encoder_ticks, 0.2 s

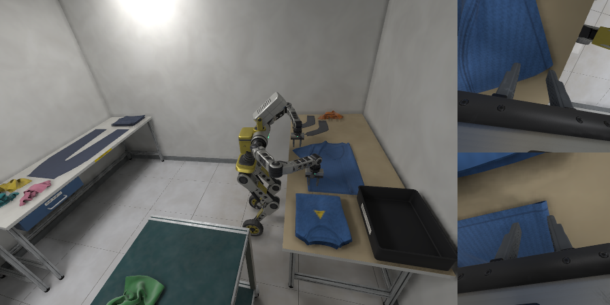R joints 102 63 -104 101 -85 85 -52, 441 -319 859, 0 0 -100, -100 1 0, 43. L joints 106 53 -107 129 -85 81 -17, 337 182 861, 0 0 -100, -100 1 0, 43. Torso joints 312. Base. Camera 287 -1529 1913, -28 80 -54, 96 25 -13
3203,2761,860,3197,1076,3016,1456,43,3253,2652,830,3510,1081,2970,1854,43,312,0,0,2048

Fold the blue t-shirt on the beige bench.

3164,2757,848,3190,1050,2972,1454,43,3212,2640,803,3512,1023,2933,1874,43,313,0,0,2048
